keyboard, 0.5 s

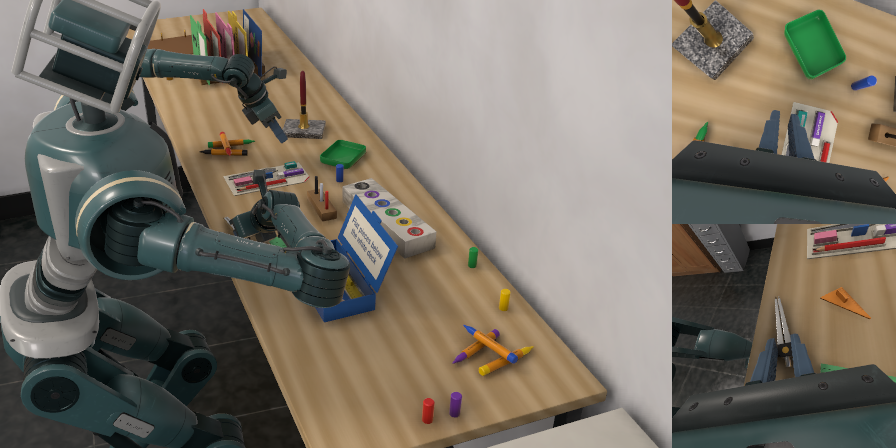R -198 998 1526, -43 67 61, 82 0 57, 20. L -137 944 1876, 42 89 18, 39 0 -92, 14. Base. Camera 1020, 0 54 84, 100 0 0

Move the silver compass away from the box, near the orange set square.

R> z15
